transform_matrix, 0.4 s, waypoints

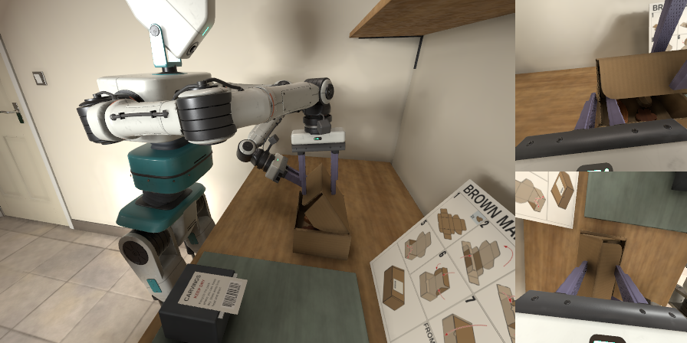R 529 -60 167, 10 0 -99, -99 -9 -10, 66. L 515 67 108, 90 5 -43, 8 -100 4, 22. Base. Camera 540 -683 493, -26 87 -41, 96 28 -1
right matrix: 0.089 -0.991 0.100 0.529 -0.996 -0.089 0.005 -0.060 0.004 -0.100 -0.995 0.167; gripper: 0.066
left matrix: 0.425 0.077 0.902 0.515 0.069 -0.996 0.053 0.067 0.903 0.040 -0.429 0.108; gripper: 0.022
base: 0.000 0.000 0.000

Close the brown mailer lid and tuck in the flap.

right matrix: 0.098 -0.990 0.099 0.529 -0.995 -0.098 0.005 -0.059 0.005 -0.099 -0.995 0.162; gripper: 0.065
left matrix: 0.433 0.062 0.899 0.507 0.045 -0.998 0.047 0.068 0.900 0.020 -0.435 0.109
